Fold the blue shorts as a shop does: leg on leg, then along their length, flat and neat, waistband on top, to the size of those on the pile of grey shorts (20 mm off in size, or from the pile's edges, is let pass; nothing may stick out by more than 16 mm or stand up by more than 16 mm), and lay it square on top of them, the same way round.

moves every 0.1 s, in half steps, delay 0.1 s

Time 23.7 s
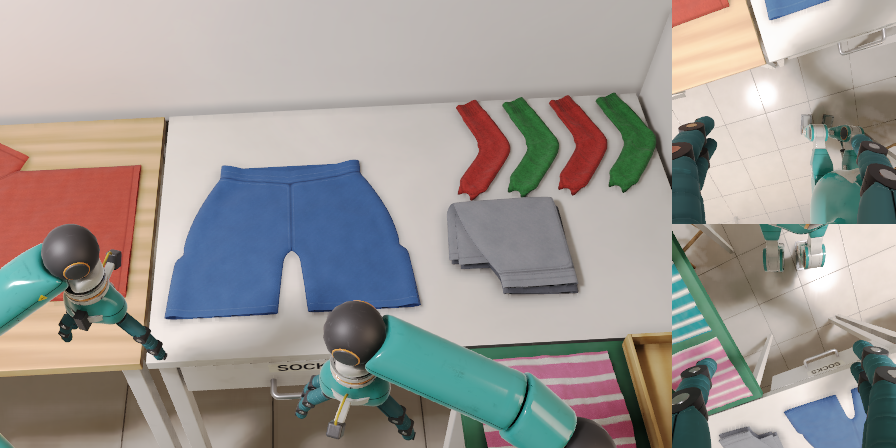C554 R502771368500600500404500529126t500425646i512574647m488574647e566740341 L410780402500600499596500472126t500575645i512426647m488426647e354757370

hold
B502502499
B508507496
B516513491
B523519487
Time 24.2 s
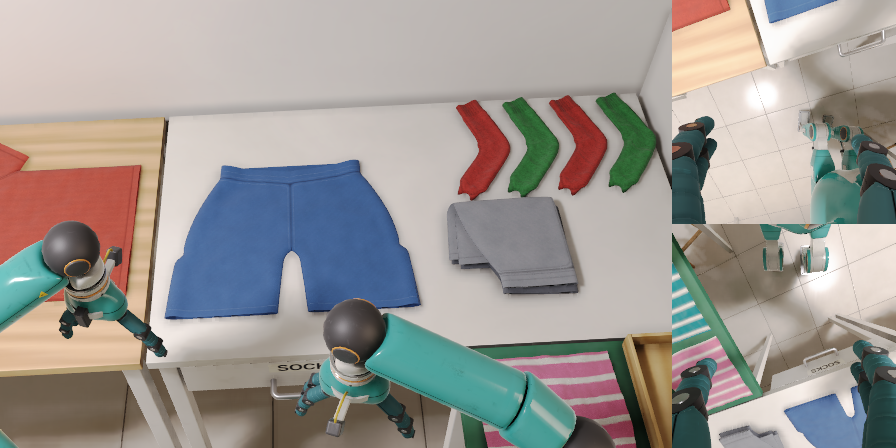C554 R502771370500600500405500530126t500425646i512574647m488574647e565740343 L410780406500600500595500470126t500575645i512426647m488426647e353757375

B529525484
B534529481
B538532479
B539533478
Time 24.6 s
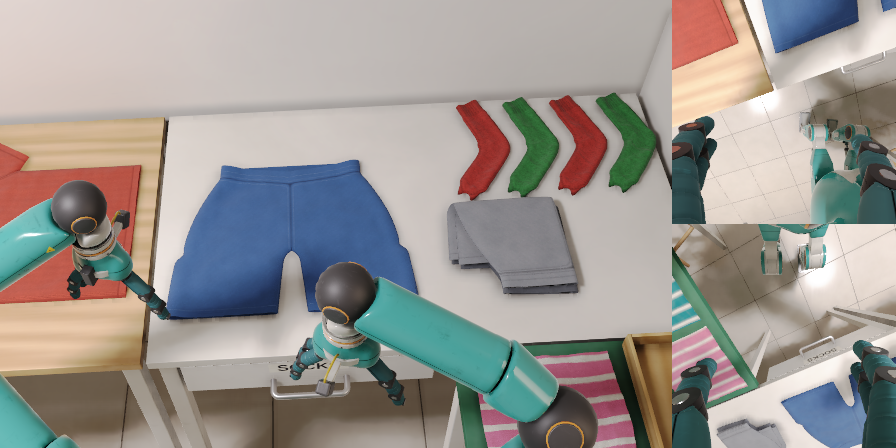C554 R499771386500600500406500535126t500425646i512574647m488574647e561740355 L410780427500600499594500465126t500575645i512426647m488426647e351757399

B539533478
B537532479
B534529482
B529525484
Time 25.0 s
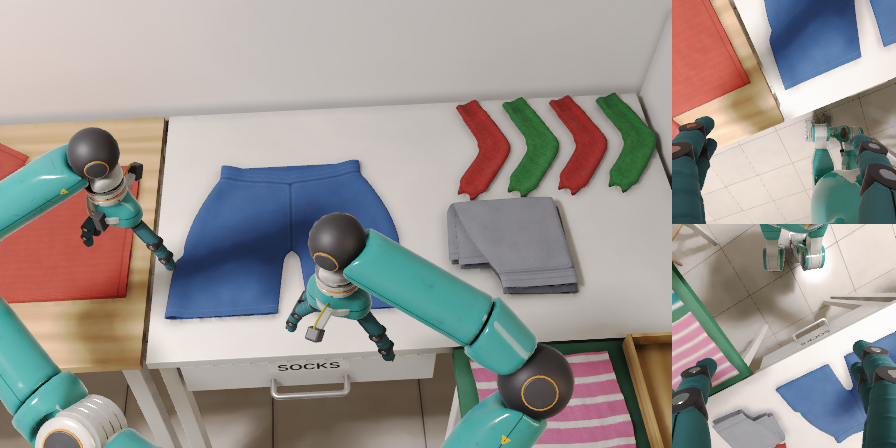C554 R497771403500600500409500541126t500425646i512574647m488574647e557740368 L410780450500600499591500459126t500575645i512426647m488426647e350757425

B523519487
B516513491
B509507495
hold
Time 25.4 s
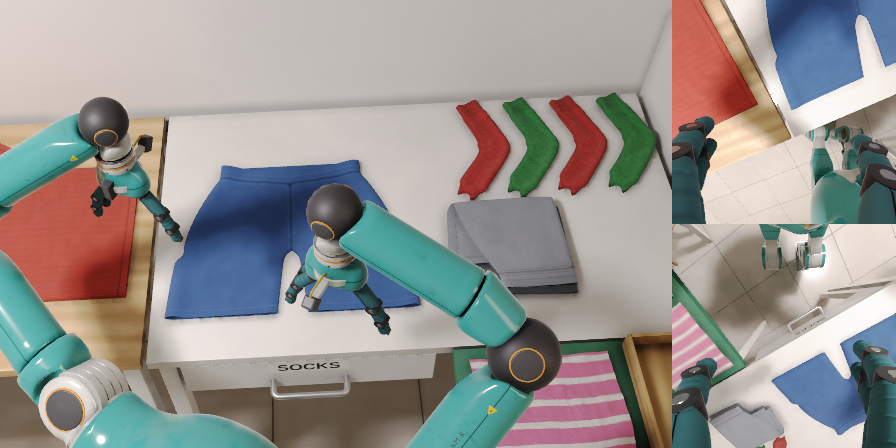C554 R496771412500600500410500544126t500425646i512574647m488574647e555740374 L411781461500600499590500456126t500575645i512426647m488426647e350757438

hold
B500501500
B502502499
B504503498
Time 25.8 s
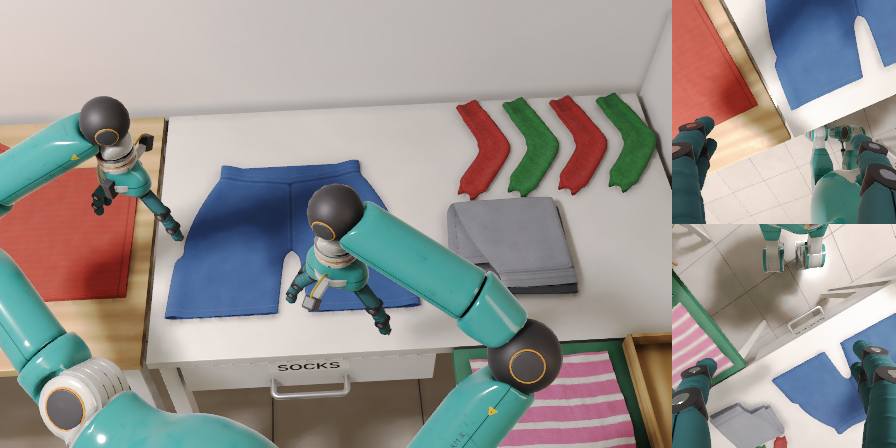C554 R496771411500600500410500544126t500425646i512574647m488574647e555740374 L411780460500600499590500456126t500575645i512426647m488426647e350757438

B504503498
B504504498
B505504497
B505505497
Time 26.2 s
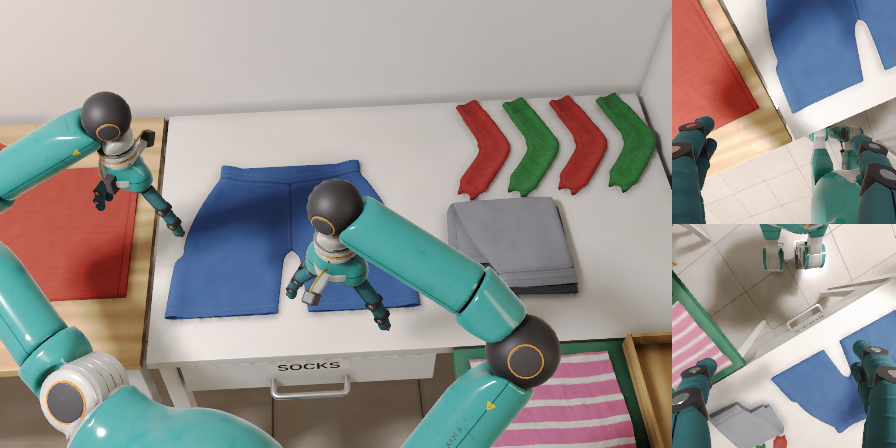C554 R496771413500600500411500545126t500425646i512574647m488574647e555740376 L412780463500600499590500456126t500575645i512426647m488426647e350757441

B506505497
B506506497
B507506496
B507506496
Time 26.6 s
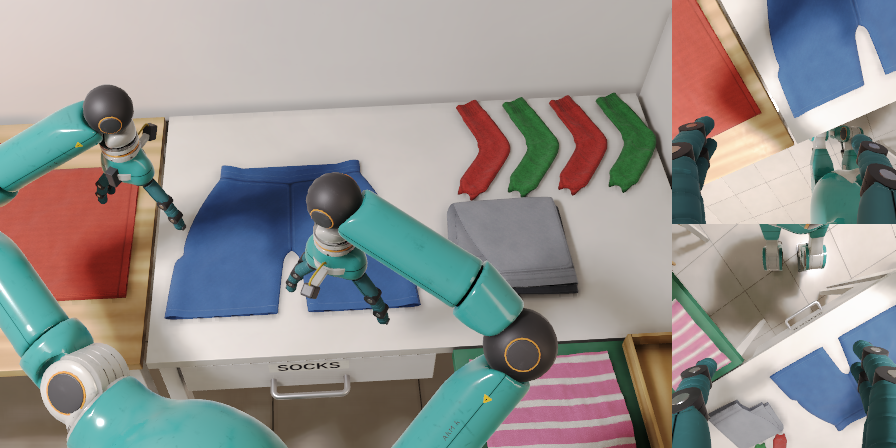C554 R496771416500600500411500546126t500425646i512574647m488574647e554740379 L412780467500600499589500455126t500575645i512426647m488426647e350757445

B507506496
B507506496
B508507495
B508507495
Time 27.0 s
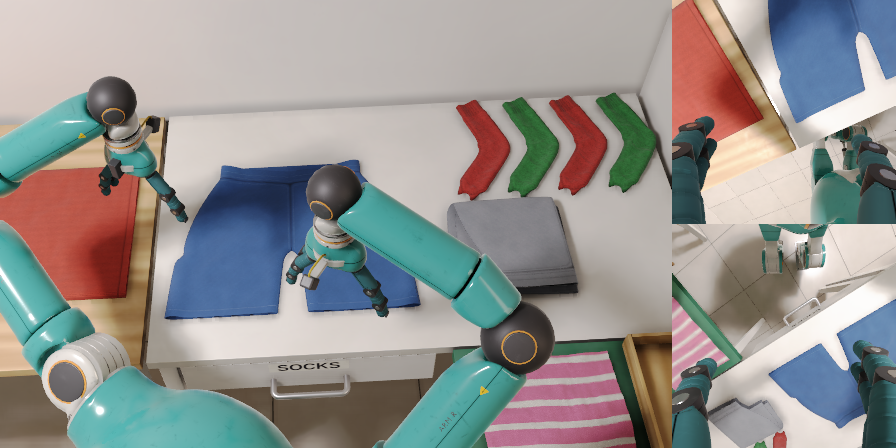C554 R496771420500600500412500547126t500425646i512574647m488574647e554740381 L413780471500600499589500454126t500575645i512426647m488426647e351757451

B508507496
B508507496
B508507495
B508507495
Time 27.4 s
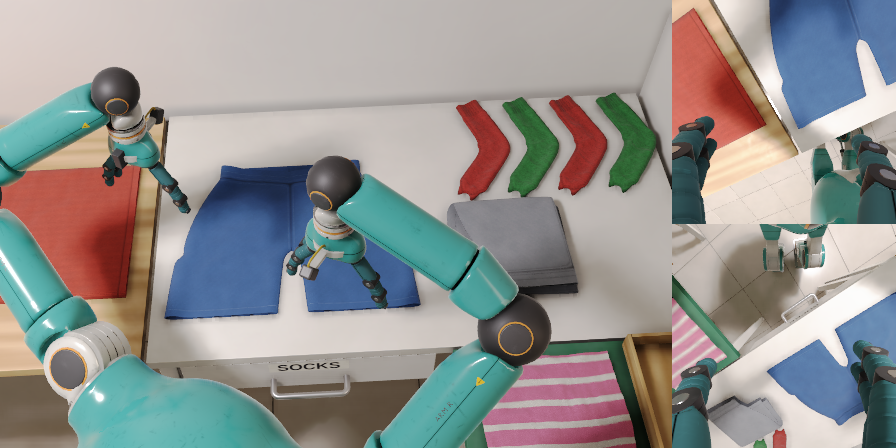C554 R496771424500600500412500548126t500425646i512574647m488574647e553740384 L413780476500600499588500452126t500575645i512426647m488426647e351757457

B508507496
B508507496
B508506496
B507506496
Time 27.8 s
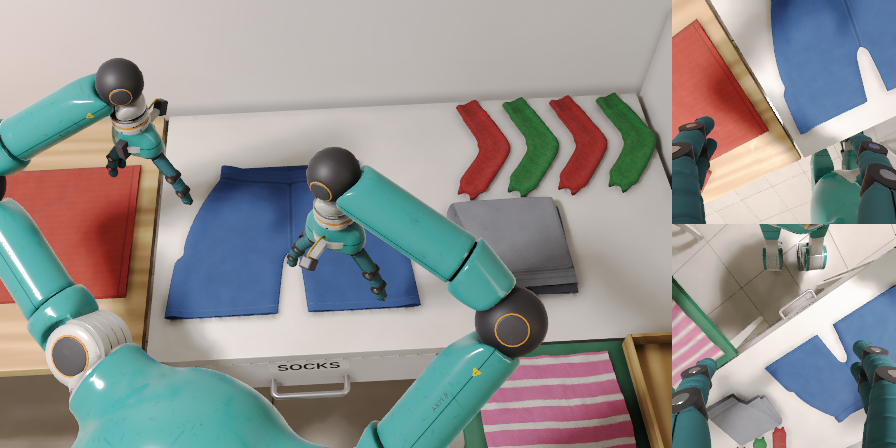C554 R496771427500600500413500549126t500425646i512574647m488574647e553740387 L414780481500600499587500451126t500575645i512426647m488426647e352757462

B506506496
B506505496
B506505497
B505504498
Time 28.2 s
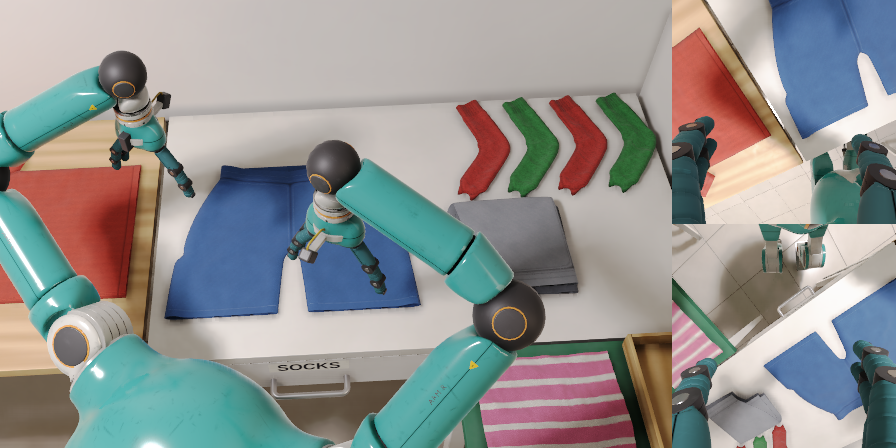C554 R496771430500600500414500550126t500425646i512574647m488574647e552740389 L415780485500600499587500450126t500575645i512426647m488426647e352757467

B504504498
B504503498
B503503498
B503502498
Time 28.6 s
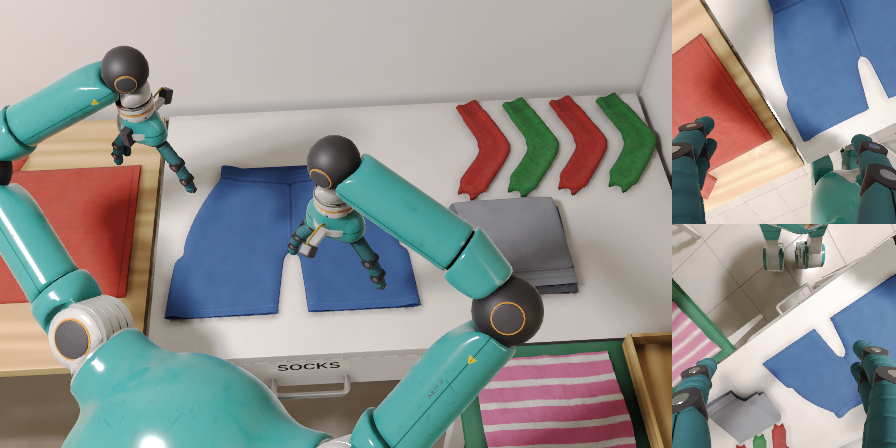C554 R496771432500600500414500551126t500425646i512574647m488574647e552740391 L415780487500600499586500450126t500575645i512426647m488426647e352757469

hold
B501501499
hold
hold
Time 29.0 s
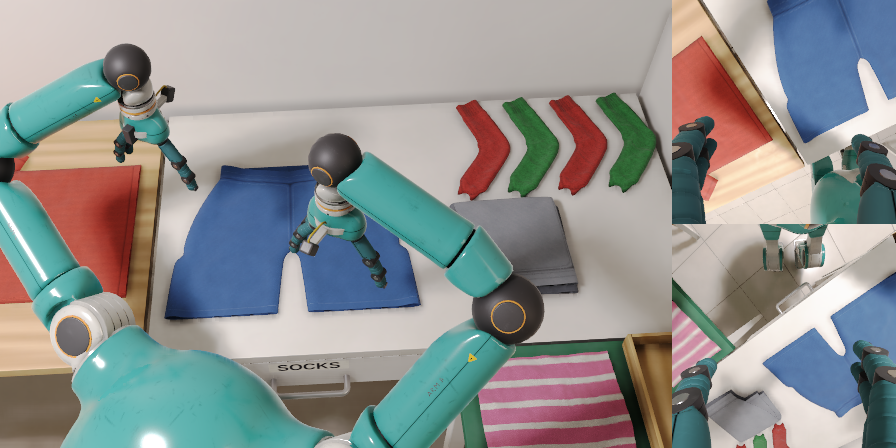C554 R496771432500600500414500551126t500425646i512574647m488574647e552740391 L415780488500600499586500449126t500575645i512426647m488426647e353757470

hold
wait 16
B500500496
B500500482
B500500464
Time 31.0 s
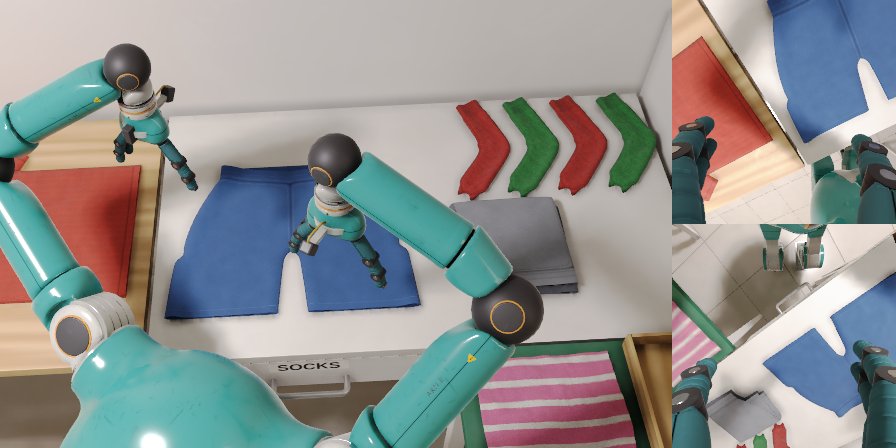C554 R497771432500600500414500552126t500425646i512574647m488574647e552740389 L416780488500600499586500449126t500575645i512426647m488426647e355757472

B500500451
B500500448
B500500456
B500500473
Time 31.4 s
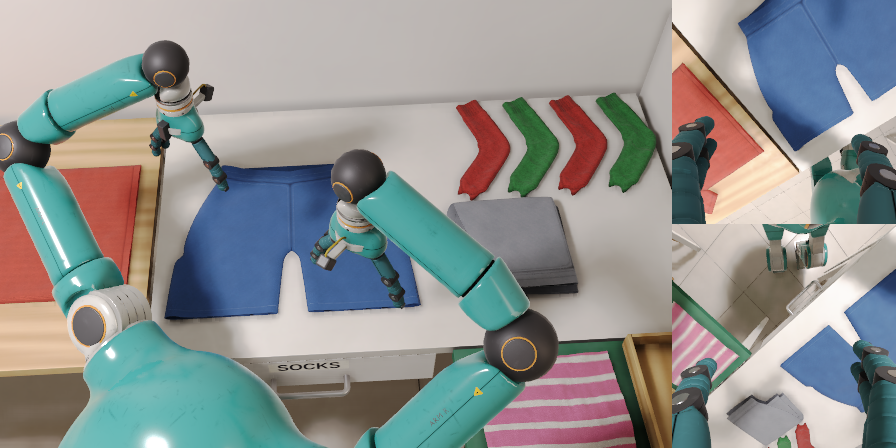C554 R506771423500600500423500563126t500425646i512574647m488574647e555740372 L435780490500600499578500437126t500575645i512426647m488426647e372757483

hold
hold
hold
hold
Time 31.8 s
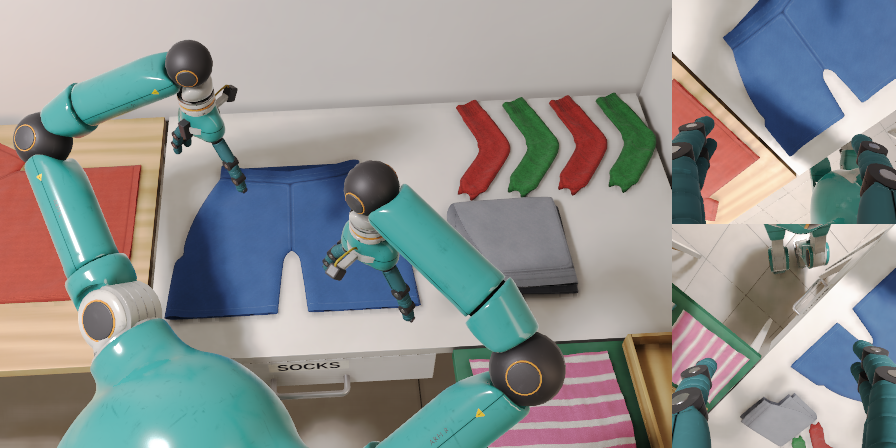C554 R508771421500600500425500566126t500425646i512574647m488574647e555740370 L439780490500600499576500435126t500575645i512426647m488426647e374757484

hold
R504502507500498500500t500501500i500499500m500499500 L507500506500498500500t500498501i500501501m500501501
R506506516500496500500t500507503i500495502m500495502 L514502515500496500500t500493503i500506502m500506502
R508508521500494500500t500505500i500495500m500495500 L519504520500494500500t500495500i500505500m500505500
